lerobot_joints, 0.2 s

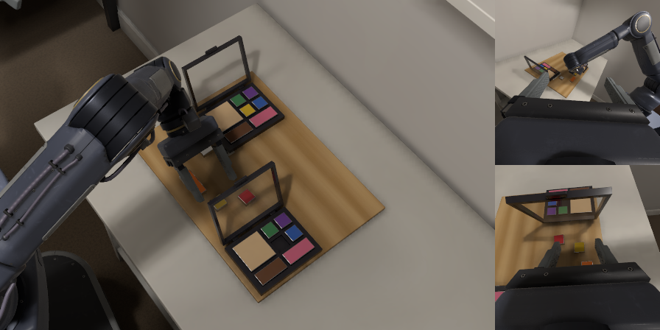R joints -20 68 11 81 110 -87 149, 513 -112 63, 12 -73 -67, -99 -17 0, 67. L joints 31 0 -12 119 57 82 65, 364 253 320, 47 -84 -26, -80 -53 27, 110. Torso joints 518. Base. Camera 259 -639 1110, 27 44 -86, 87 -49 3
{"right_j1.pos": -20.3, "right_j2.pos": 68.4, "right_j3.pos": 10.7, "right_j4.pos": 80.6, "right_j5.pos": 110.0, "right_j6.pos": -87.1, "right_j7.pos": 149.3, "right_grip.pos": 61, "left_j1.pos": 31.4, "left_j2.pos": -0.1, "left_j3.pos": -12.0, "left_j4.pos": 119.5, "left_j5.pos": 57.4, "left_j6.pos": 82.2, "left_j7.pos": 65.1, "left_grip.pos": 100, "t1.pos": 517.9, "forward.pos": 0.0, "left.pos": 0.0, "turn_left.pos": 0.0}

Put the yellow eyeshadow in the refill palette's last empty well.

{"right_j1.pos": -19.4, "right_j2.pos": 69.8, "right_j3.pos": 10.0, "right_j4.pos": 80.5, "right_j5.pos": 109.4, "right_j6.pos": -85.8, "right_j7.pos": 150.2, "right_grip.pos": 36, "left_j1.pos": 31.4, "left_j2.pos": -0.1, "left_j3.pos": -12.0, "left_j4.pos": 119.4, "left_j5.pos": 57.5, "left_j6.pos": 82.2, "left_j7.pos": 65.1, "left_grip.pos": 100, "t1.pos": 517.9, "forward.pos": 0.1, "left.pos": 0.0, "turn_left.pos": 0.0}
